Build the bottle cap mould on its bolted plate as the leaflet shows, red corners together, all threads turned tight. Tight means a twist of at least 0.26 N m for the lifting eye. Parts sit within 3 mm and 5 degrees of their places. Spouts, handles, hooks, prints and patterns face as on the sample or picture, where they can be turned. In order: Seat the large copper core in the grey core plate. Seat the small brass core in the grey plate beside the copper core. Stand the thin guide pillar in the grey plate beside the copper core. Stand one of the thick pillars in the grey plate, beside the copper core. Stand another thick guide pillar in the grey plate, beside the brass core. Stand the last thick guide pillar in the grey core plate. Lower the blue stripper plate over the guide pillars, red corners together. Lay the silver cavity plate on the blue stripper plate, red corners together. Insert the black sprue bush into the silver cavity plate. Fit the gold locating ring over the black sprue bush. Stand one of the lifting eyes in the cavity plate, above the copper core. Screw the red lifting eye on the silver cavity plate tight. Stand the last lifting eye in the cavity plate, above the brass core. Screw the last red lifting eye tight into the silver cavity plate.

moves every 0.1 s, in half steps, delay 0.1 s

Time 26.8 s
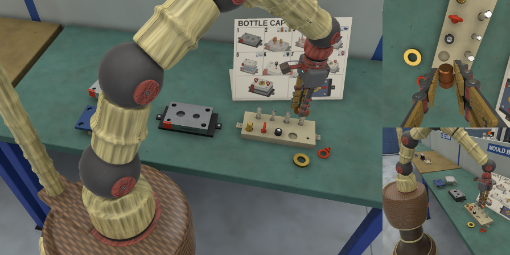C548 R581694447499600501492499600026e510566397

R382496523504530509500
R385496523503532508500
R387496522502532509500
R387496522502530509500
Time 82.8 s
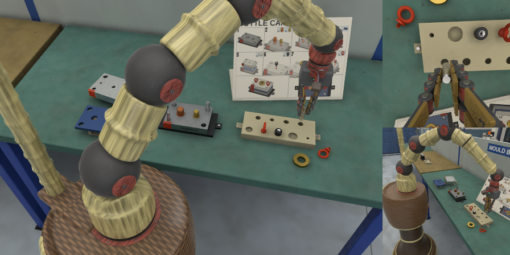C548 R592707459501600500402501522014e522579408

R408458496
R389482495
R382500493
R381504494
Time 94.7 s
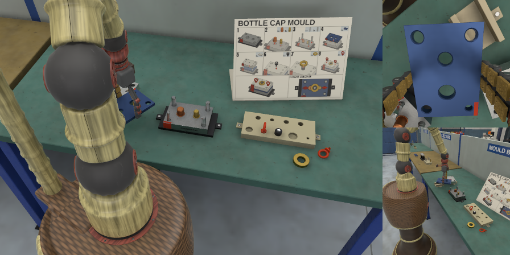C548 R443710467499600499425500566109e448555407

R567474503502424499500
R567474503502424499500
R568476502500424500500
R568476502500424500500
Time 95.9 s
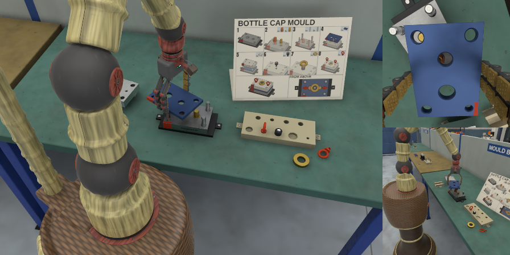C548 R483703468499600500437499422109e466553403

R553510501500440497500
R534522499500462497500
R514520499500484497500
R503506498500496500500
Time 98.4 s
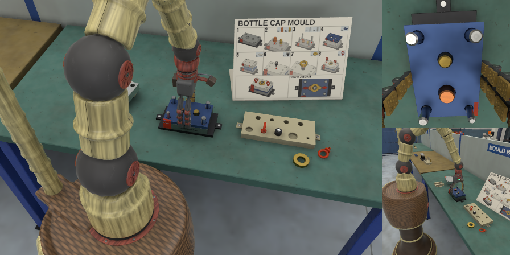C548 R494721469500600501478501403111e475563416

hold
hold
hold
hold
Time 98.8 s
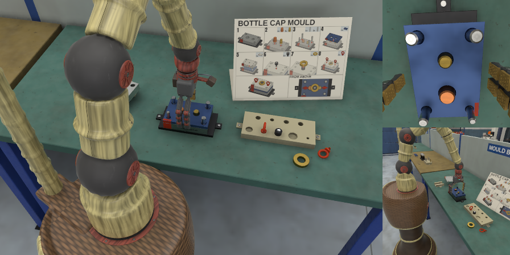C548 R494721469500600501478501403131e475563417

R500494497
R500476497
R499454498
R493432500
R482424503
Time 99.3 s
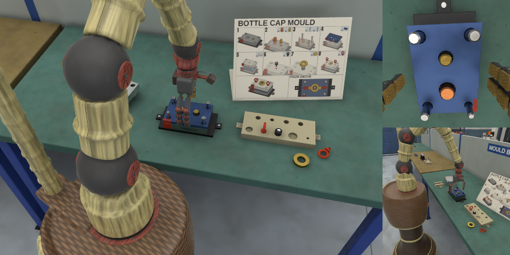C548 R494717469500600501478501403131e474561414

R458438517500504500500
R433460530500506500500
R411482541498508501500
R405496543498508501500
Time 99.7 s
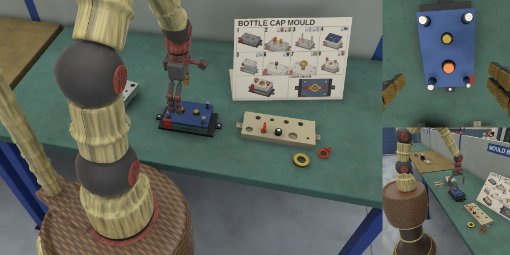C548 R488706472501600501476501403131e467555408

R403504544498508501500
R404504542501508502500
R404504542501508502500
R402502543501508502500
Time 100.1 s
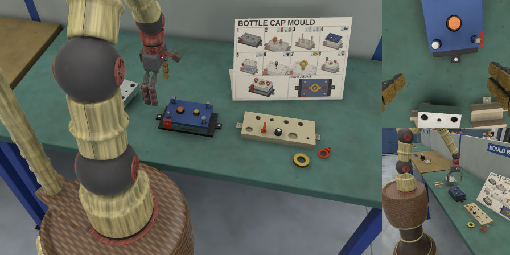C548 R467706483501600500469500405131e459557414

R402504543500508503500
R403504544500508503500
R403504544501508502500
R403504544501508502500
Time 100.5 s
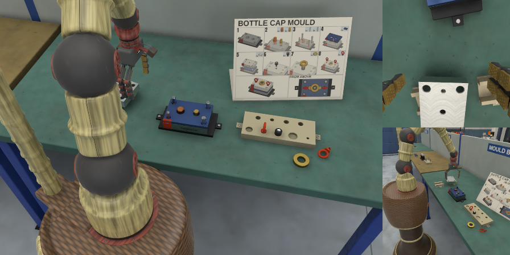C548 R447707492501600499464500407131e450561421

R407508542502508503500
R416514538502508503500
R439522525
R465526513501502502500
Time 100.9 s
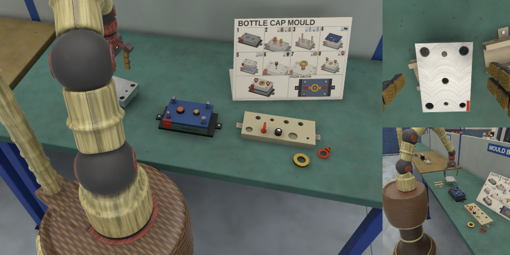C548 R428709502501600500458500409131e440567427

R488516504
R497504500
hold
hold
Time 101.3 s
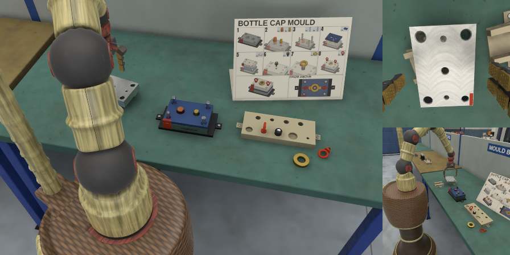C548 R423713504501600500457500410131e438570430

hold
R500512500
R501526502
R503534500
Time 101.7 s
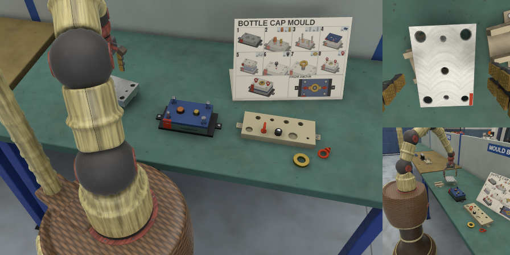C548 R423714504500600500457500410131e438570431

R501532502
R500528497
R499522496
R500512497
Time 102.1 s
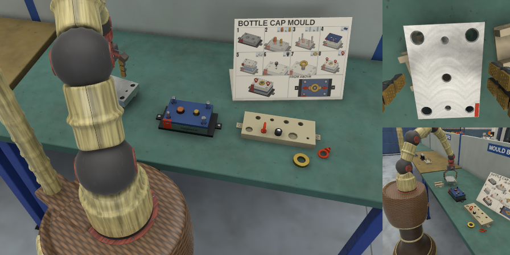C548 R423722505500600500457500410131e437575435

hold
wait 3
R500496497500500500460
R500496497500500500460
R500496497500500500460
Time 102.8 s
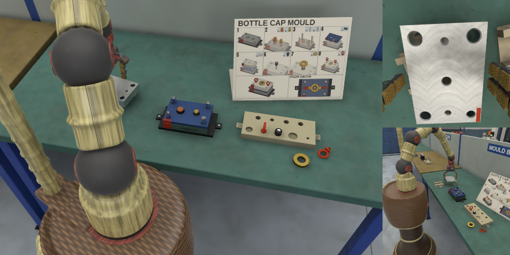C548 R423724505500600500457500410131e437576436

hold
hold
R500496497500500500460
R500496497500500500460
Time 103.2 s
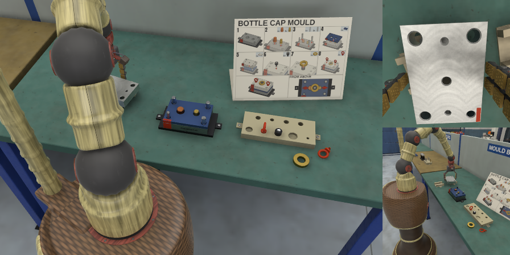C548 R423724505500600500457500410120e437576436

R500496497500500500460
R500496497500500500460
R500496497500500500490
R500496497500500500490
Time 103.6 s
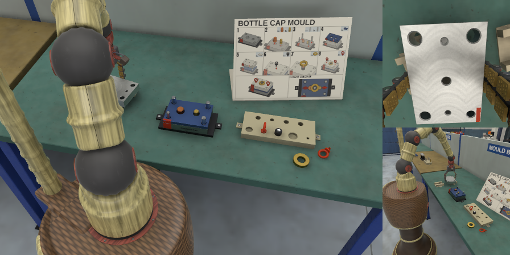C548 R423724505500600500457500410110e437576436

R500496497500500500490
R500494497
R504476495
R510456493
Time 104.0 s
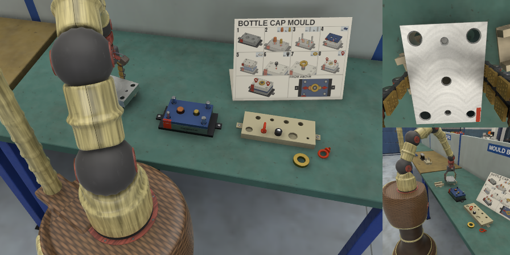C548 R423724505500600500457500409109e437576436

R528434487501498502500
R548420477501494502500
R573434464500494500500
R588454457502494499500
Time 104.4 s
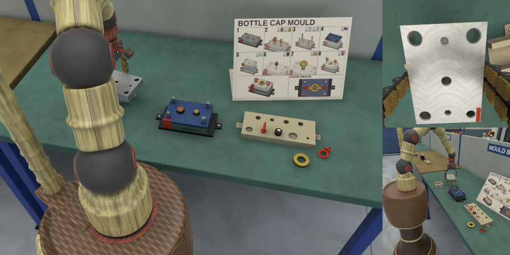C548 R430713501500600500460500408109e441569429

R595472454500492500500
R595472454500492500500
R595470454499492498500
R594470452500492497500
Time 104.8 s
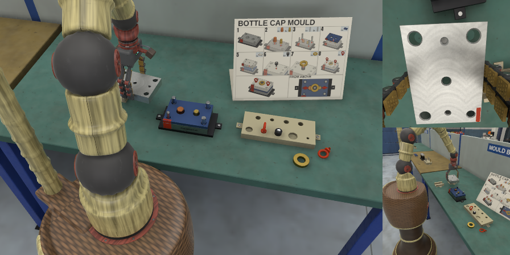C548 R449708492499600500465500406109e450562421

R594470452500492497500
R596470451499492498500
R597470453500492500500
R597472453500492500500
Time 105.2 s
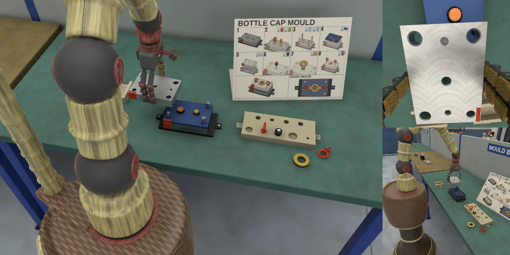C548 R469704482500600500471500404109e459557413

R597472453499492498500
R593476454499494498500
R580494460500494497500
R562512469
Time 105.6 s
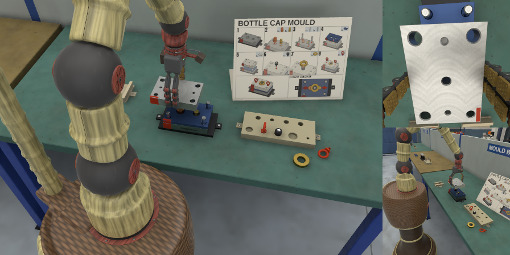C548 R488701472499600500476500403109e467554406

R537526480499496498500
R518526491
R505514496
R500498497
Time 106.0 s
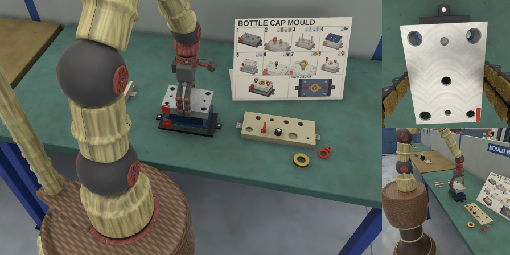C548 R495708469500600499478499402109e471556408

hold
hold
hold
hold
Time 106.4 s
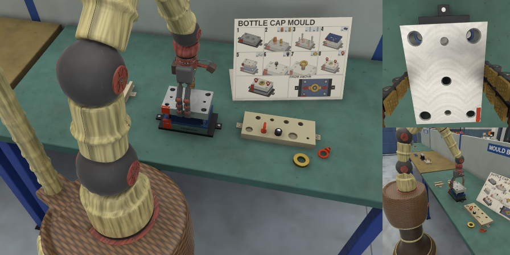C548 R494708469500600500478500402109e471556408

R502498499
R502506499500502500500
R500512497
R500512497
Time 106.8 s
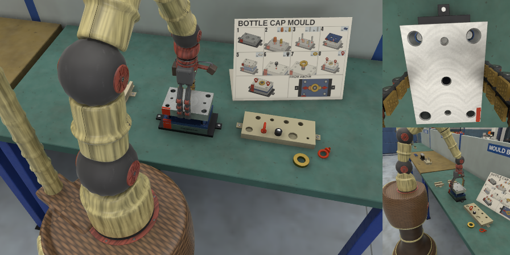C548 R495710469500600499477499403109e472557409

R500514497
R500518497
R500514497
R499508496
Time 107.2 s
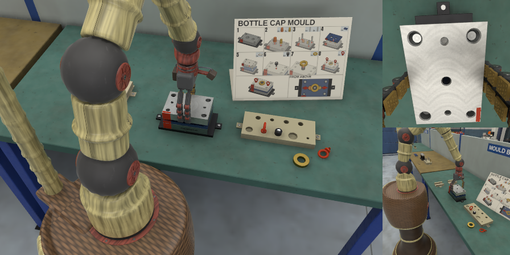C548 R495716469500600499477499403109e473560412

R500498497
R499494496
Re506502518
hold
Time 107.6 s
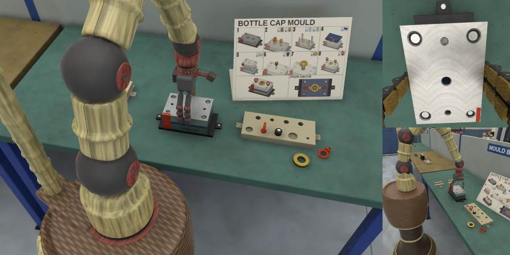C548 R495717469500600500477500403109e474561414

hold
hold
R500502497500500500511
hold
hold
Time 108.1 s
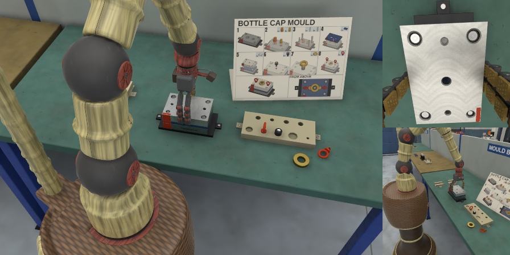C548 R495717469500600500477500403109e474561414

hold
hold
R499496496
R499492496
